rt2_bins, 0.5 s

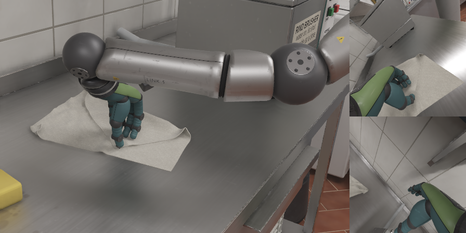R 662 -40 1239, 0 0 -100, 100 2 0, 96, tips 15 -12 123, 21 106 124, 4 106 125, -13 107 122, -28 104 102. L 589 360 876, 0 -4 -100, 15 99 -4, 26, tips 15 -27 124, 21 -69 125, 4 -67 125, -13 -67 122, -28 -69 109. Camera 288 1147 1313, 23 -88 -42, -96 -28 7

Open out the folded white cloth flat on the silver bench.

0 128 128 128 128 128 128 0 128 128 128 128 128 128 128 128 128 128 128 128 128 128 128 128 128 128 128 128 128 210 128 121 127 128 133 128 128 131 128 128 132 128 128 132 128
